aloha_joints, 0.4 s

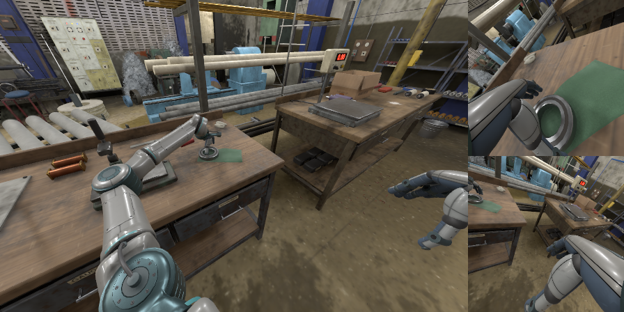R joints 134 51 81 109 90 80 -163, 472 -51 241, -9 21 -97, 90 43 0, 93, tips 15 -10 122, 21 103 119, 4 105 123, -13 105 119, -28 101 98. L joints 92 89 95 79 47 77 -168, 517 643 35, 0 0 -100, -76 -65 0, 93, tips 15 21 116, 21 -115 112, 4 -116 116, -12 -116 113, -28 -111 91. Torso joints 670. Camera 112 62 502, 57 57 -59, 70 -71 0
[1.603, 1.555, 1.662, 1.377, 0.824, 1.346, -2.932, 1.00, 0.015, 0.021, 0.116, 0.021, -0.115, 0.112, 0.004, -0.116, 0.116, -0.012, -0.116, 0.113, -0.028, -0.111, 0.091, 2.335, 0.893, 1.414, 1.897, 1.563, 1.398, -2.847, 1.00, 0.015, -0.010, 0.122, 0.021, 0.103, 0.119, 0.004, 0.105, 0.123, -0.013, 0.105, 0.119, -0.028, 0.101, 0.098, 0.670]

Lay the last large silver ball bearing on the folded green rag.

[1.750, 1.454, 1.731, 1.219, 0.702, 1.629, -3.013, 1.00, 0.015, 0.021, 0.116, 0.021, -0.115, 0.112, 0.004, -0.116, 0.116, -0.012, -0.116, 0.113, -0.028, -0.110, 0.092, 2.335, 0.893, 1.414, 1.897, 1.563, 1.398, -2.847, 1.00, 0.015, -0.010, 0.122, 0.021, 0.103, 0.119, 0.004, 0.105, 0.123, -0.013, 0.105, 0.119, -0.028, 0.101, 0.098, 0.670]
